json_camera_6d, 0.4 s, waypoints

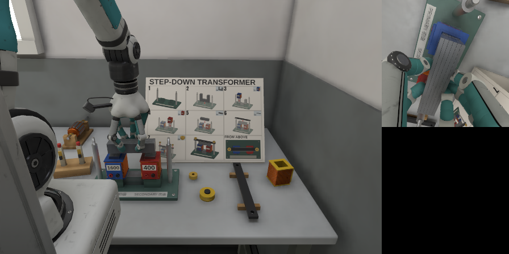R -165 40 701, 0 89 45, 54 -38 75, 22, tips 0 -40 146, 12 -1 149, 5 5 146, -2 8 151, -35 -16 145. Base. Camera 486, 1 -90 -43
{"arm": {"position": [-0.165, 0.040, 0.701], "rotation": [-0.843, -0.241, 0.482, 0.539, -0.376, 0.754], "gripper": 0.022, "thumb": [0.000, -0.040, 0.146], "index": [0.012, -0.001, 0.149], "middle": [0.005, 0.005, 0.146], "ring": [-0.002, 0.008, 0.151], "little": [-0.035, -0.016, 0.145]}, "base": [0.000, 0.000, 0.000]}

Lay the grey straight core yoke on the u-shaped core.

{"arm": {"position": [-0.165, 0.048, 0.704], "rotation": [-0.828, -0.260, 0.496, 0.560, -0.372, 0.740], "gripper": 0.045, "thumb": [0.001, -0.011, 0.133], "index": [-0.032, 0.008, 0.105], "middle": [-0.019, -0.026, 0.108], "ring": [0.028, -0.040, 0.096], "little": [-0.012, 0.018, 0.127]}, "base": [0.000, 0.000, 0.000]}
